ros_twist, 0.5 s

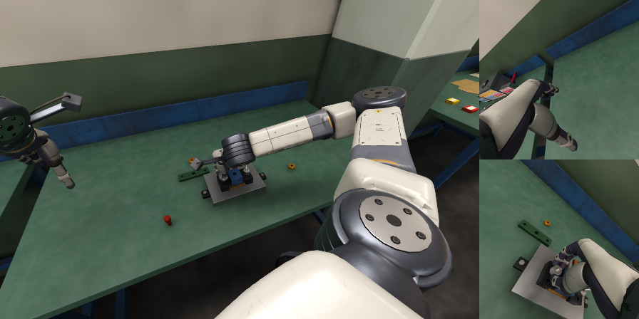R 467 -347 84, 3 -1 -100, 92 -40 3, 15, tips 15 33 124, 24 63 126, 7 63 125, -10 43 56, -22 42 51. L 625 -2 253, 0 0 -100, -100 0 0, 96, tips 15 12 123, 21 -106 124, 4 -106 125, -13 -107 122, -28 -104 102. Base. Head -46 43. Camera 108 -60 583, 51 -53 -68, -72 -69 0

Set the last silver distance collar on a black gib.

right_twist: {linear: {x: 0.000, y: -0.001, z: -0.023}, angular: {x: 0.00, y: 0.00, z: 0.00}}
right_gripper: {position: 0.000}
right_thumb: {thumb_x: 0.000, thumb_y: 0.000, thumb_z: 0.000}
right_index: {index_x: 0.000, index_y: 0.000, index_z: 0.000}
right_middle: {middle_x: 0.000, middle_y: 0.000, middle_z: 0.000}
right_ring: {ring_x: 0.000, ring_y: 0.000, ring_z: 0.000}
right_little: {little_x: 0.000, little_y: 0.000, little_z: 0.000}
left_twist: {linear: {x: 0.000, y: 0.000, z: 0.000}, angular: {x: 0.00, y: 0.00, z: 0.00}}
left_gripper: {position: 0.096}
left_thumb: {thumb_x: 0.000, thumb_y: 0.000, thumb_z: 0.000}
left_index: {index_x: 0.000, index_y: 0.000, index_z: 0.000}
left_middle: {middle_x: 0.000, middle_y: 0.000, middle_z: 0.000}
left_ring: {ring_x: 0.000, ring_y: 0.000, ring_z: 0.000}
left_little: {little_x: 0.000, little_y: 0.000, little_z: 0.000}
cmd_vel: {linear: {x: 0.000, y: 0.000}, angular: {z: 0.000}}
head: {pan: 0.00, tilt: 0.00}
